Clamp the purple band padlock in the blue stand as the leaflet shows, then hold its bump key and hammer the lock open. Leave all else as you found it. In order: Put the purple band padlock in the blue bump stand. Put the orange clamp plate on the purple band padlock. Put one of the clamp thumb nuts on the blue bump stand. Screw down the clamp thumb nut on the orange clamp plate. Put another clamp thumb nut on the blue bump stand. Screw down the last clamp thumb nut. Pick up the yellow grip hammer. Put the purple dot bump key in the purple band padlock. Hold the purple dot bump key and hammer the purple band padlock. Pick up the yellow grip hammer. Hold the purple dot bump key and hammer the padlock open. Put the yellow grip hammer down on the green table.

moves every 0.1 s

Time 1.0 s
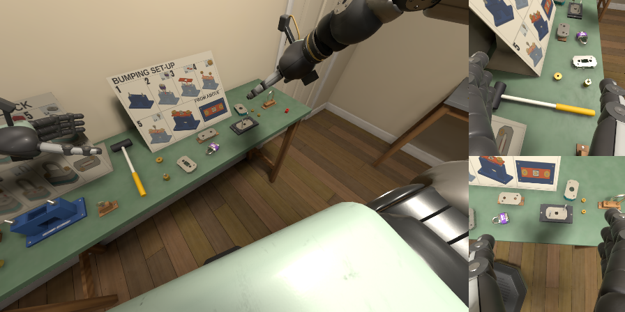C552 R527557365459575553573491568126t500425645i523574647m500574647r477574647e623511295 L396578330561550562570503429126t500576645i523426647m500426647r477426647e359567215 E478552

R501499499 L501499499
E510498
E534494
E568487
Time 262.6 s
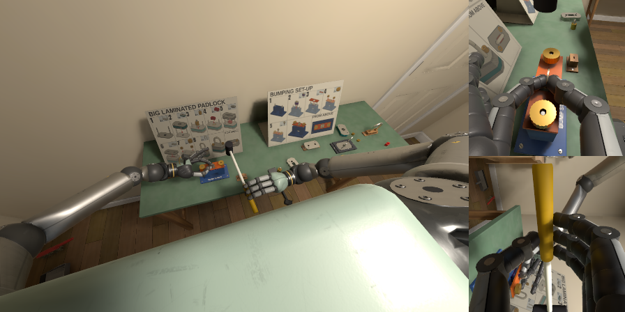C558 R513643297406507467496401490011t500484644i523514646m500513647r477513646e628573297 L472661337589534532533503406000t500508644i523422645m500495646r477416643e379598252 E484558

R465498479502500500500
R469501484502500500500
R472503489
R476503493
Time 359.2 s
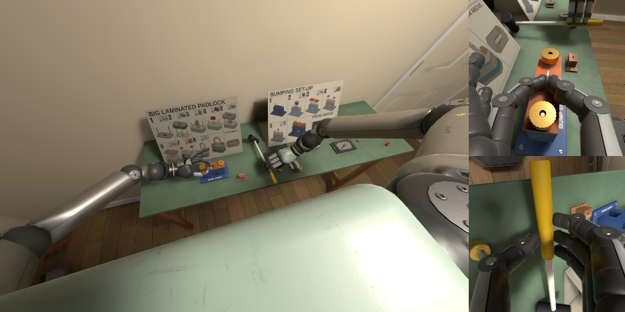C558 R545673339441579480424438480011t500484645i523514645m500514647r477514647e622561310 L472661337589534530531503405000t500508644i523423645m500494647r477422645e380600251 E484558

R491508496509500481500
R491508497509500481500
R492507496508500481500e480498521
R492506497507501481500
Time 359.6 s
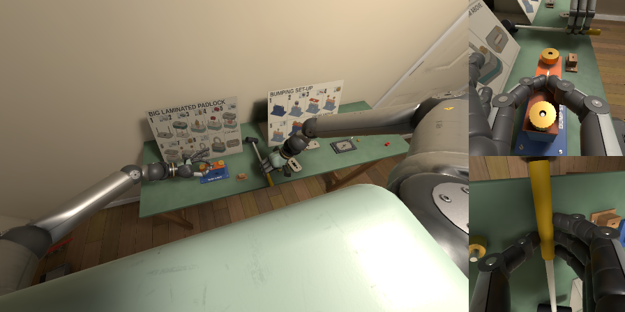C558 R541678338466594491410465473011t500485645i523514646m500514647r477514647e617561316 L472661337589534530531503405000t500508644i523423645m500495646r477422645e380600251 E484558

R493505497506501482500
R494504496505501482500
R494503497504501484500 Lt500483491m500531480
R495502498503500486500 Lt500482490
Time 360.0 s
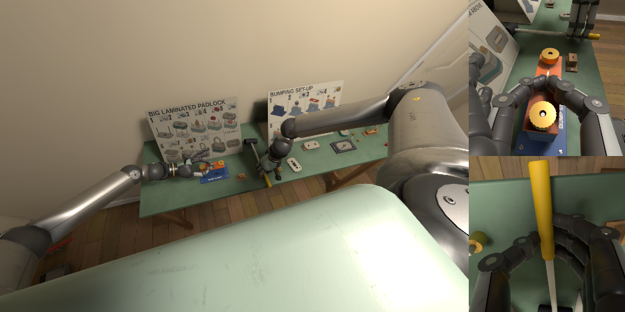C558 R540680337491600499404491473011t500485645i523514646m500514647r477514647e604562326 L472661337589534530531503405000t500508644i523423645m500495646r477422645e380600251 E484558

R496501498502500488500 Lm500533478
R497500498502501490500
R498500498501501491500
R498500498501500493500 Lt500483491m500531480
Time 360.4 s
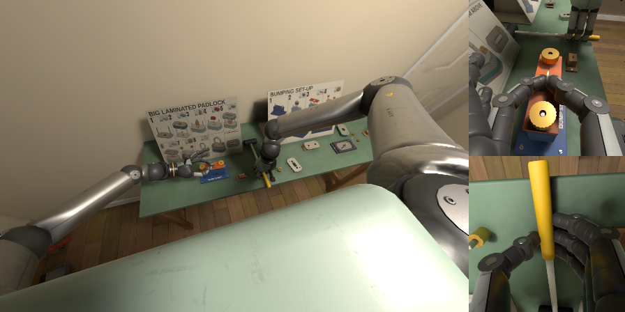C558 R539681337507600502404507473011t500485645i523514646m500514647r477514647e593563332 L473661337589534530531503405000t500508644i523423645m500495646r477422645e380600251 E484558

Lt500482490
R500500498500500499500 Lt500481490m500533478
hold
hold
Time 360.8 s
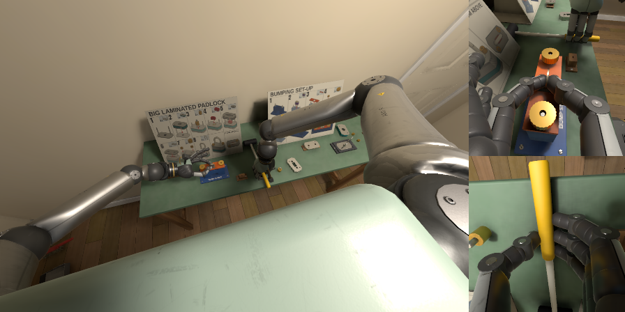C558 R538681337510599502404510473011t500485645i523514646m500514647r477514647e590564333 L473661337589534530531503405000t500508644i523423645m500495646r477422645e380600251 E484558

R500499499
hold
hold
R500498498
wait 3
R500501499501502499500
